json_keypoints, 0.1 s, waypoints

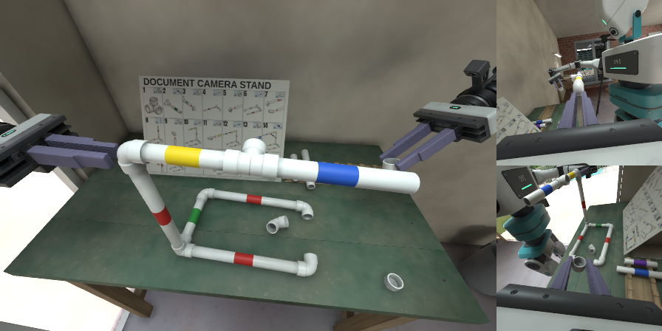R 411 -390 240, -18 81 -55, 94 -3 -34, 34. L 410 158 342, -33 -95 0, -95 33 0, 12. Base. Head -10 44. Camera 151 -14 537, 71 -12 -69, -17 -98 0
{"right": {"points": [432.4, -488.0, 306.9, 385.7, -389.7, 249.7, 436.2, -391.2, 231.1]}, "left": {"points": [448.9, 271.2, 341.6, 394.9, 162.9, 341.6, 425.0, 152.5, 341.6]}, "base": [0.0, 0.0, 0.000], "head": [-0.174, 0.767]}

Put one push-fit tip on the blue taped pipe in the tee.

{"right": {"points": [425.8, -478.0, 319.4, 387.2, -385.7, 252.4, 405.8, -385.5, 245.0]}, "left": {"points": [447.4, 271.3, 342.3, 394.7, 162.3, 342.2, 425.0, 152.4, 342.2]}, "base": [0.5, -0.1, 0.000]}
